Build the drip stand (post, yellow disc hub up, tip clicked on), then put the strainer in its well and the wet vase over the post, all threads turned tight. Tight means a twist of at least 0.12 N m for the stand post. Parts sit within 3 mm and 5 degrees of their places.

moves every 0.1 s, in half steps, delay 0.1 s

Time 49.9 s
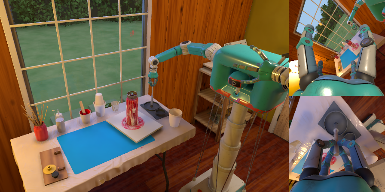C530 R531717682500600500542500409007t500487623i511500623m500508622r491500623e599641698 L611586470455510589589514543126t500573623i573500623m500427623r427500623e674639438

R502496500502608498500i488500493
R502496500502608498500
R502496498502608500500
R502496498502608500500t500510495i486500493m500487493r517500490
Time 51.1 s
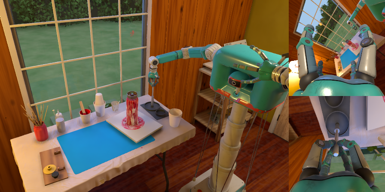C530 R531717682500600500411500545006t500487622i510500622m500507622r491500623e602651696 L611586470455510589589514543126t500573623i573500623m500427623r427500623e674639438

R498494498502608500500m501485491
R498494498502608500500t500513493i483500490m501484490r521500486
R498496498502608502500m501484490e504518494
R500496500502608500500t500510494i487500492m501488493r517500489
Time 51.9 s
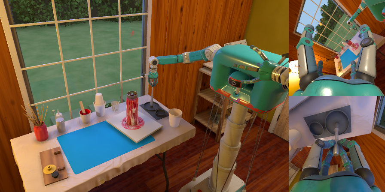C530 R531717682500600499552500586007t500487622i511500623m500508623r491500623e604661692 L611586470455510589589514543126t500573623i573500623m500427623r427500623e674639438

R500496500502576500500
R500496502502532500500
hold
Rt500511494i487501493m501488493r518501489
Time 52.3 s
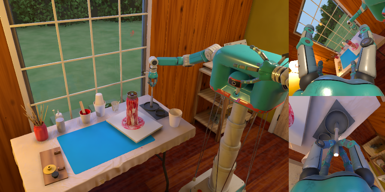C530 R531717682500600500588500547007t500487622i511500623m500508623r491500623e604665690 L611586470455510589589514543126t500573623i573500623m500427623r427500623e674639438

R502494500500500500500t500510494m501488493
Rt500505498i494500497m501495497r508500496
Rt500499500i501500500m500501500r499500500
Rt500498500i502500500m500502500r498500500
Rt500497500i503500500m500503500r497500500
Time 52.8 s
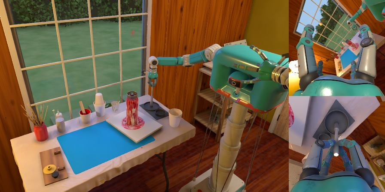C530 R531717682500600500589500546010t500486623i512500623m500509623r490500624e604665690 L611586470455510589589514543126t500573623i573500623m500427623r427500623e674639438

Rt500496500i504500500m500504500r496500500
Rt500497500r497500500
Rt500499500i503500500m500506500r494500500
Ri502500500m500505500
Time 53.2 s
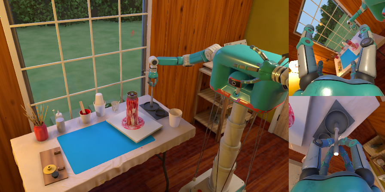C530 R531717682500600500589500546017t500482623i515500623m500512623r486500624e604665690 L611586470455510589589514543126t500573623i573500623m500427623r427500623e674639438

Ri502500500
Rm500503500
R500498502500468500500
R500498502498422500500
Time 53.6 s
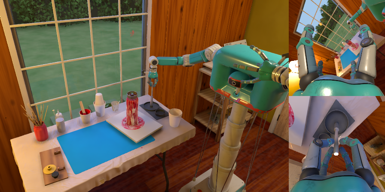C530 R531717682500600500587500549021t500483623i517500623m500517623r482500624e604665690 L611586470455510589589514543126t500573623i573500623m500427623r427500623e674639438

R502498500498398500500e497468516
R502500500498394500500
R502498500498392500500
R502498500496392500500
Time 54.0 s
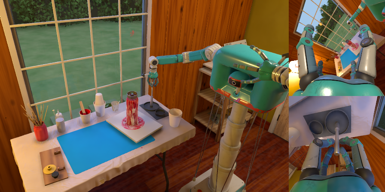C530 R531717682500600500529500596022t500482623i518500623m500518623r482500624e603659693 L611586470455510589589514543126t500573623i573500623m500427623r427500623e674639438

R502498502496394502500
R502498502498394502500
R502498500498392500500
R502498500498392500500
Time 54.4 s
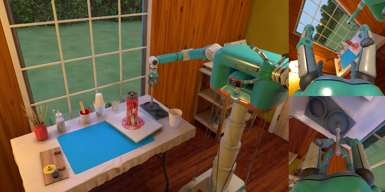C530 R531717682500600500450500587022t500482623i518500623m500518623r482500624e603654695 L611586470455510589589514543126t500573623i573500623m500427623r427500623e674639438

R500498500498392500500
R500498500498392500500
R502498502496394500500
R502498502496394500500
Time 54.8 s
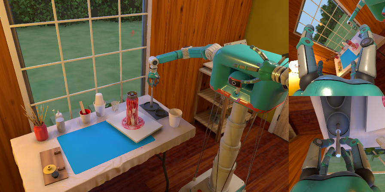C530 R531717682500600500402500522022t500482623i518500623m500518623r482500624e601650696 L611586470455510589589514543126t500573623i573500623m500427623r427500623e674639438

R502498500498392500500
R500496500498392502500
R500496500498392502500
R502498502498392500500
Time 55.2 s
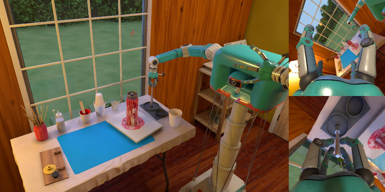C530 R531717682500600500417500444022t500482623i518500623m500518623r482500624e601646697 L611586470455510589589514543126t500573623i573500623m500427623r427500623e674639438

R502498502498392500500
R502498500498394500500
R502498500498394500500
R500498500498392500500
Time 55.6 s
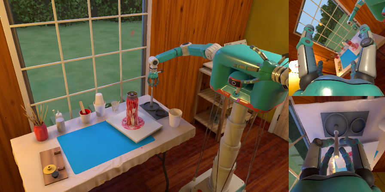C530 R531717682500600500485500401022t500482623i518500623m500518623r482500624e600643697 L611586470455510589589514543126t500573623i573500623m500427623r427500623e674639438

R502498500496392500500
R500498500496392500500
R500498502498392502500
R500496502498392502500
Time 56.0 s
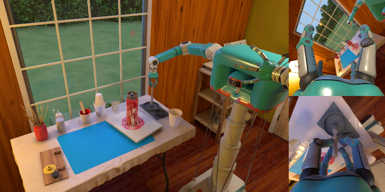C530 R531717682501600500562499422022t500482623i518500623m500518623r482500624e599641697 L611586470455510589589514543126t500573623i573500623m500427623r427500623e674639438

R502498500498392500500
R502498500498394500500
R502496500498426500500
R502496502498470500500
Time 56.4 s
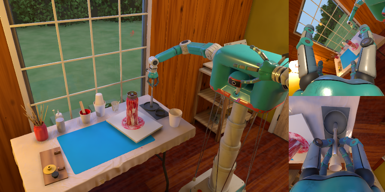C530 R531717682500600500599500489022t500482623i518500623m500518623r482500624e598639697 L611586470455510589589514543126t500573623i573500623m500427623r427500623e674639438

hold
hold
R500498500500500500500t500501500i498500500m500499500r503500499
Rt500504500i495500500m500496500r506500499
Rt500504500
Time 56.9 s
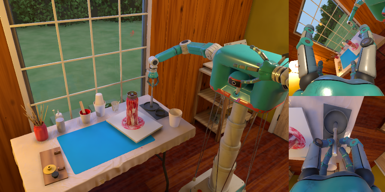C530 R531717682501600500600499496021t500483623i517500623m500517623r483500623e598639697 L611586470455510589589514543126t500573623i573500623m500427623r427500623e674639438

Rt500504500i495500500m500496500r505500500
Rt500499500i495500500m500496500r505500500
Ri495500500m500496500r505500500
Ri495500500m500496501r500500499
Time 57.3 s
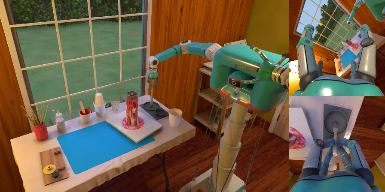C530 R531717682500600500600500496015t500484624i512500623m500513623r488500624e598639697 L611586470455510589589514543126t500573623i573500623m500427623r427500623e674639438

Ri494500499m500495500r499500499
Ri499500499m500495500
Rm500494500
R502498500m500494500
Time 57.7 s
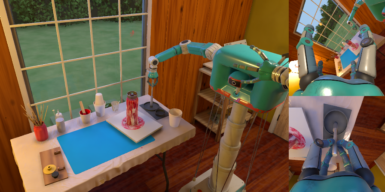C530 R531717682501600500600499496012t500483623i509500624m500508624r487500623e598639697 L611586470455510589589514543126t500573623i573500623m500427623r427500623e674639438

Rt500504498i494500497m500495497r504500498
Rt500507497i488500495m500491494r510500496
Rt500511495i484500492m500487490r514500493
Ri485500491r513500493
R500498500500532500500i485500491m500487491
R500498500502578500500t500510495i484500491m500486491r513500493
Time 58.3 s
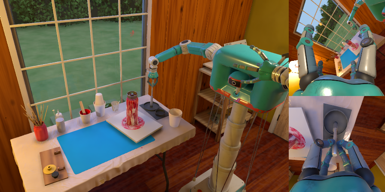C530 R531717682501600500600499496007t500485623i508500623m500506623r489500622e598639697 L611586470455510589589514543126t500573623i573500623m500427623r427500623e674639438

R500496500504602500500e500502500
R500496502504606500500t500511494i483500489m500485489r515500491
R500498504502608500500t500512493i481500487m500483488r517500490
R502498502502608500500t500513493m500482488
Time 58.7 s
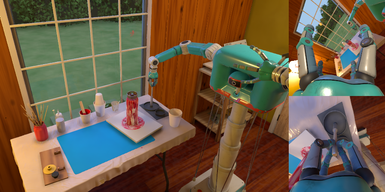C530 R531717682500600500575500434007t500485623i507500623m500506623r489500622e598640697 L611586470455510589589514543126t500573623i573500623m500427623r427500623e674639438

R502496502502608500500
R502496502502608500500
R502496502502608498500
R502496500502608498500
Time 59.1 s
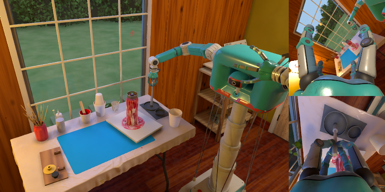C530 R531717682500600500502500400007t500485623i507500623m500505622r489500622e599642697 L611586470455510589589514543126t500573623i573500623m500427623r427500623e674639438

R502496500502608500500
R502496500502608500500
R502496498502608500500
R502496498502608498500
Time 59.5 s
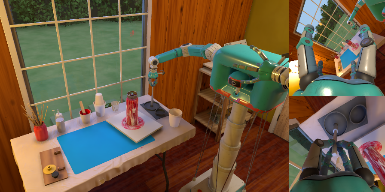C530 R531717682500600500428500431007t500485623i507500623m500505622r489500622e600645697 L611586470455510589589514543126t500573623i573500623m500427623r427500623e674639438

R502496498502608498500
R502496498502608500500e502510498
R502496498502608500500
R500496498502606500500
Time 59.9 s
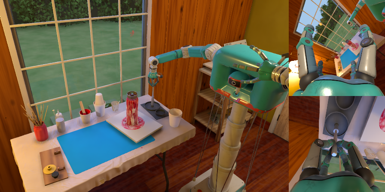C530 R531717682500600500400500506007t500485623i507500622m500505622r489500622e601648696 L611586470455510589589514543126t500573623i573500623m500427623r427500623e674639438

R500496498502608500500
R500496498502608500500
R500496500502608500500
R500494498502608500500
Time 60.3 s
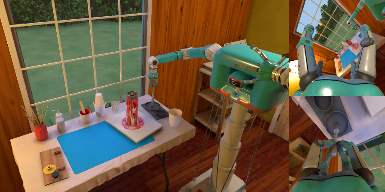C530 R531717682500600500436500577007t500485623i507500622m500505622r489500622e602652695 L611586470455510589589514543126t500573623i573500623m500427623r427500623e674639438

R500494498502608500500
R498496498502608500500
R500494500502606500500
R500494500502608500500
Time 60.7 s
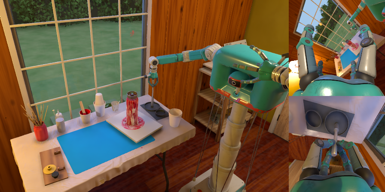C530 R531718682500600499513501599007t500485623i507500622m500505622r489500622e603658694 L611586470455510589589514543126t500573623i573500623m500427623r427500623e674639438

R498494500504608500500e502520490
R500494500504606500500
R500494500502574500500
R500494500500532500500
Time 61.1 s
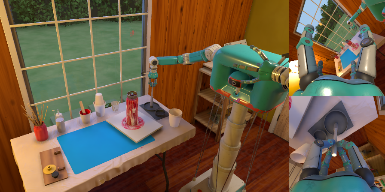C530 R531718682500600500581500558007t500485623i507500622m500505622r489500622e604663691 L611586470455510589589514543126t500573623i573500623m500427623r427500623e674639438

hold
hold
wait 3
R500492502
hold
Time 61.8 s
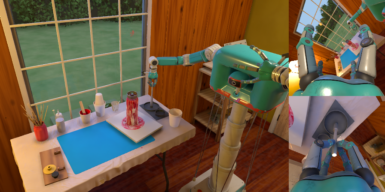C530 R531718682500600500589500546007t500485623i507500622m500505622r489500622e604664690 L611586470455510589589514543126t500573623i573500623m500427623r427500623e674639438

R500492500
hold
Rt500511494i483500489m500484489r515499491
Rt500505498i492500496m500493496r507499497
Rt500499500i501500500m500501500r499500500
Rt500498500i502500500m500502500r498500500
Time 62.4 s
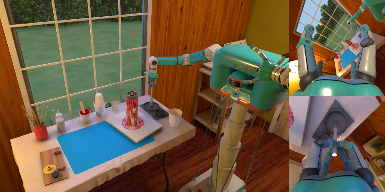C530 R531717682500600500589500546008t500485623i508500623m500506623r489500623e604664690 L611586470455510589589514543126t500573623i573500623m500427623r427500623e674639438

Rt500497500i502500500m500503500r497500500
Rt500497499i503500499m500503499r497500499
Rt500498500
Rt500501500i505500500m500506500r498500500
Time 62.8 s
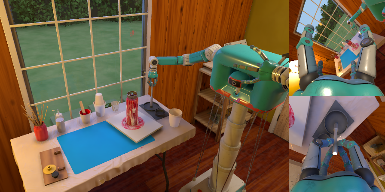C530 R531717682500600500589500546014t500481623i510500623m500509622r486500622e604664690 L611586470455510589589514543126t500573623i573500623m500427623r427500623e674639438

R502500500500498500500i506500501m500508501r498500501
R502498500500466500500i506500501r498500501
R502498502498424500500
R502498502498400500500i502500500
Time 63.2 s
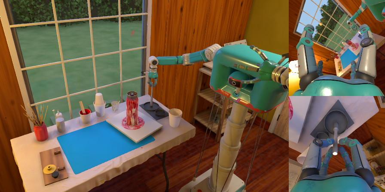C530 R531717682500600500578500562020t500483623i516500623m500516623r484500623e604663691 L611586470455510589589514543126t500573623i573500623m500427623r427500623e674639438

R502498500498394500500r499500500
R502498500498392500500m500501500
R502498502498392500500
R502498502498392500500
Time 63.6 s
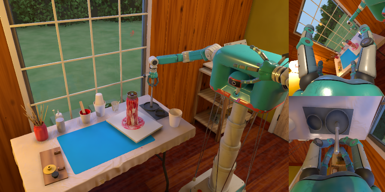C530 R531717682500600500509500600021t500483623i517500623m500517623r483500623e603658693 L611586470455510589589514543126t500573623i573500623m500427623r427500623e674639438

R502498500496394500500e496472510
R502498500496392500500
R502498500498392500500
R502498500498392500500
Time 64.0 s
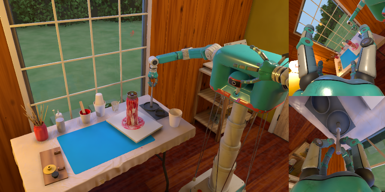C530 R531717682500600500433500574022t500483623i518500623m500518623r483500623e602652696 L611586470455510589589514543126t500573623i573500623m500427623r427500623e674639438

R502498502498394500500
R500498502498392500500
R500498500496392500500
R500496500496392500500
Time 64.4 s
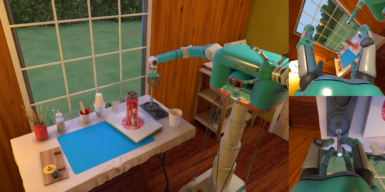C530 R531717682500600500400500502022t500483623i518500623m500518623r483500623e601648696 L611586470455510589589514543126t500573623i573500623m500427623r427500623e674639438

R502496500498394502500
R502498502498392502500
R502498502498392500500
R502498500498392500500
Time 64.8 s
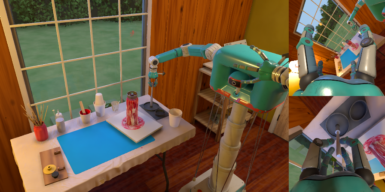C530 R531717682500600500431500428022t500483623i518500623m500518623r483500623e600645697 L611586470455510589589514543126t500573623i573500623m500427623r427500623e674639438

R502498500498392500500
R502498500498392500500
R500498500498392500500
R500498500496392500500
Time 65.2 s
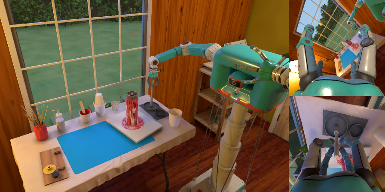C530 R531717682500600500506500400022t500483623i518500623m500518623r482500623e599642697 L611586470455510589589514543126t500573623i573500623m500427623r427500623e674639438

R500496500496394500500
R502496502498394502500
R502498502498392502500
R502498500498392500500
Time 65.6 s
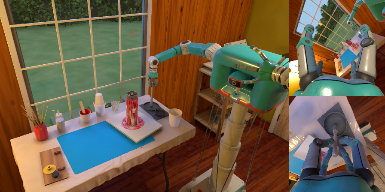C530 R531717682500600500577500436022t500483623i518500623m500518623r482500623e598640697 L611586470455510589589514543126t500573623i573500623m500427623r427500623e674639438

R502498500498394500500
R502498500498424500500
R502498502498468500500
hold
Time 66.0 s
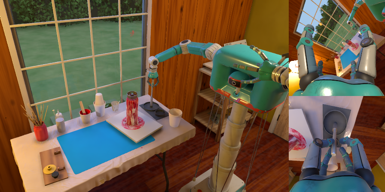C530 R531717682500600500600500495022t500483623i518500623m500518623r482500623e598639697 L611586470455510589589514543126t500573623i573500623m500427623r427500623e674639438

hold
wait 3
R502500500
hold
hold
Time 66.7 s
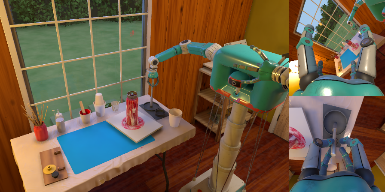C530 R531717682500600500600500496022t500483623i518500623m500518623r482500623e598639697 L611586470455510589589514543126t500573623i573500623m500427623r427500623e674639438

R500498500t500501500i498500500m500498500r501500500
Rt500505500i495500500m500495500r505500500
Ri495500500m500495500
Rt500499500i494500500m500495500r505500500
Ri494500500m500494500
